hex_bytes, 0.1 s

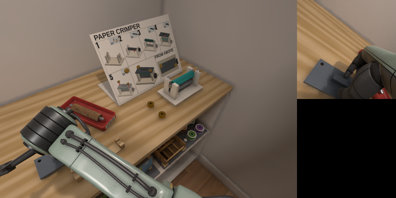R -257 474 260, -1 100 0, -58 0 82, 16, tips 20 31 148, 21 81 150, 8 52 90, -13 48 80. Base. Camera 513, 2 69 72, 100 -2 0

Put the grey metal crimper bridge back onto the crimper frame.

800800800800800800EA3800800800800800800800800800800800800800800800
